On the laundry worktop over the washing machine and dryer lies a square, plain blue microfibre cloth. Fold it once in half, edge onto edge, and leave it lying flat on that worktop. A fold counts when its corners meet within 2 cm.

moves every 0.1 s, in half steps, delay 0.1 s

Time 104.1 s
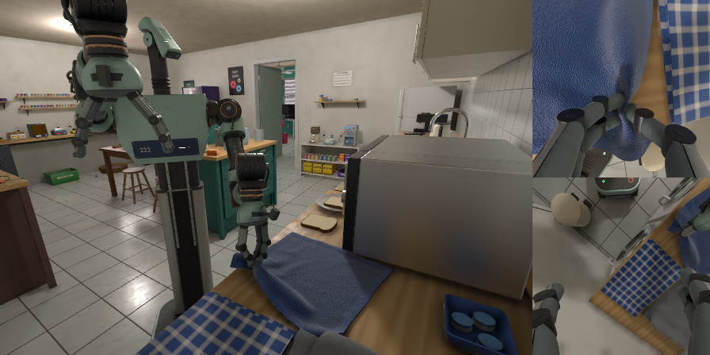C516 R436517368500600500597500523126t500425646i512574647m488574647e390484428 L490594393502595468434477429000t500512647i512495648m488494647e474580478

L521456525484502509500
L532450536483502510500
L540452545488500507500
L544460550494500502500i500509496
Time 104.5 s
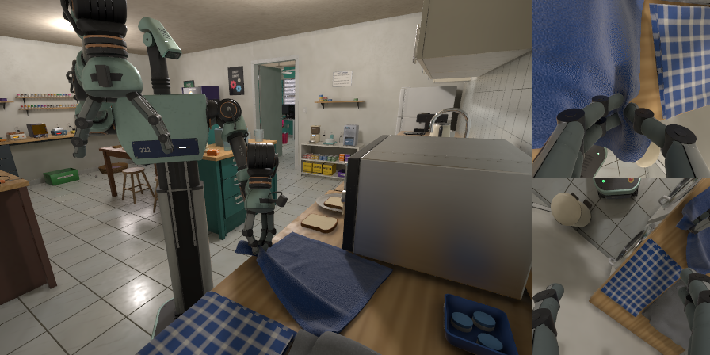C516 R436516368500600500597500523126t500425646i512574647m488574647e390484428 L495584399495591458435465433000t500512647i512495648m488494646e493578488

L546472553
L546482558500500497500
L540498560505500496500
L536514563510500497500
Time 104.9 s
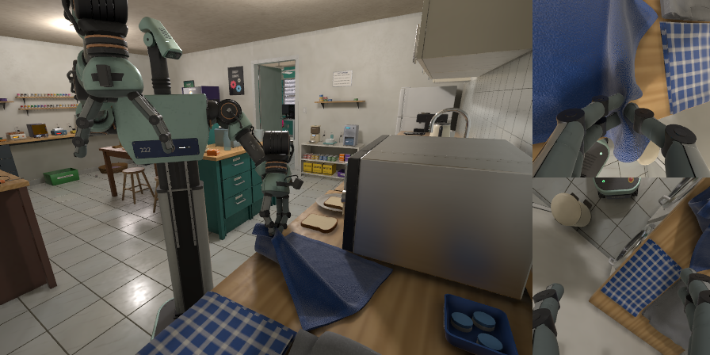C516 R436517368500600500597500523126t500425646i512574647m488574647e390484428 L505579410496590457434465433000t500512647i512495648m488494646e513569503

L534526559513500498500
L532532561516500498500
L529540556515500497500
L528546549512500496500
